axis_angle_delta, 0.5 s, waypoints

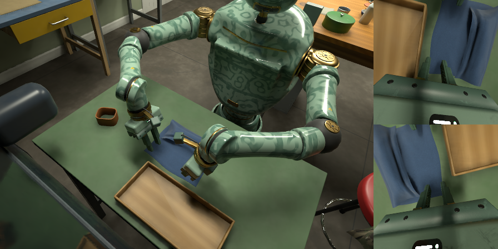R 632 -73 891, 1 34 -94, 100 -1 1, 26. L 634 72 891, 1 -34 -94, -100 0 -1, 26. Base. Camera 936 235 1505, -55 -34 -76, -59 80 7

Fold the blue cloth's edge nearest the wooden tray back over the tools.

right position: -0.2 0.0 -4.0; rotation: -0.11 0.99 -0.03 0.2
left position: -0.3 0.1 -4.1; rotation: -0.55 0.83 -0.01 0.3
base: 0.0 0.0 0.0
